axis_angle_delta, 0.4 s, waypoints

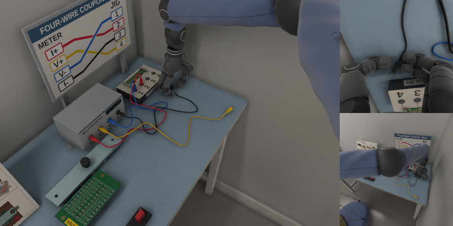R 874 -634 3, 0 0 -100, -11 99 0, 25, tips 0 -25 158, 15 23 160, -15 23 160. Base. Camera 230 -89 759, 53 -43 -73, -63 -78 0

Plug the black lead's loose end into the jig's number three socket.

position: 0.1 0.3 -0.2; rotation: -0.97 -0.17 -0.17 0.1; gripper: 1.6; thumb: 0.0 0.6 -0.2; index: 0.0 -0.5 -0.2; middle: 0.0 -0.4 -0.1
base: 0.0 0.0 0.0
